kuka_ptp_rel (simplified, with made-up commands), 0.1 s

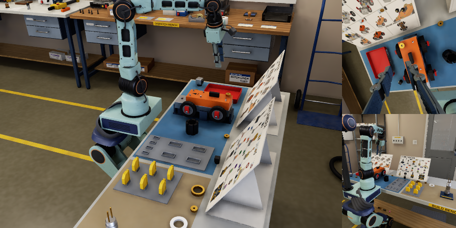R joints -73 -8 -56 97 8 79 18, 408 143 311, 8 28 -96, -4 -96 -29, 35. Torso joints 245. Base. Camera 718 -1201 848, -33 79 -51, 93 37 -3

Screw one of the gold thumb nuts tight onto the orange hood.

PTP_REL {A1 4.41, A2 0.42, A3 3.60, A4 0.39, A5 1.01, A6 -0.19, A7 -7.75}
